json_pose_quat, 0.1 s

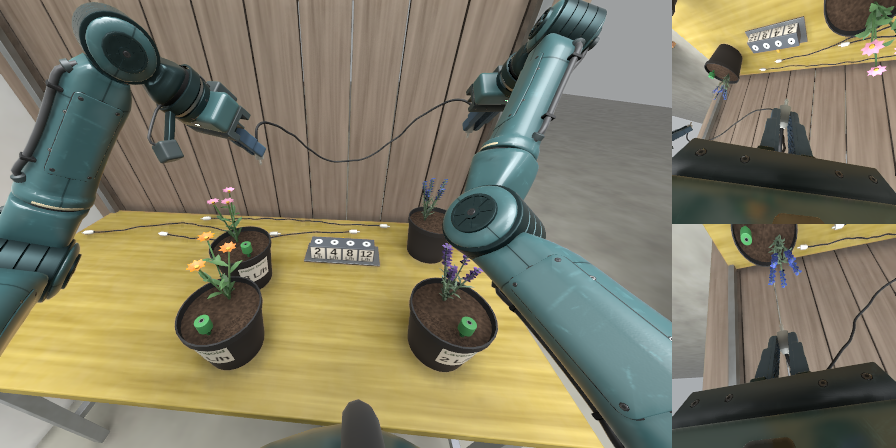R 696 -259 438, 71 6 -70, -9 100 0, 14. L 537 200 418, 62 -33 -71, 47 88 0, 12. Base. Camera 117 7 546, 81 7 -58, 9 -100 0
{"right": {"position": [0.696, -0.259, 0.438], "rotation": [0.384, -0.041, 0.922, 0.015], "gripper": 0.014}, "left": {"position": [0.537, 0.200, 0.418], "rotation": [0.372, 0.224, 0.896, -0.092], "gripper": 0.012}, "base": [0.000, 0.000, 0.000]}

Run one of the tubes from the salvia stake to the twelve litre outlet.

{"right": {"position": [0.696, -0.258, 0.438], "gripper": 0.000}, "left": {"position": [0.536, 0.201, 0.418], "gripper": 0.000}, "base": [-0.003, -0.029, 0.000]}
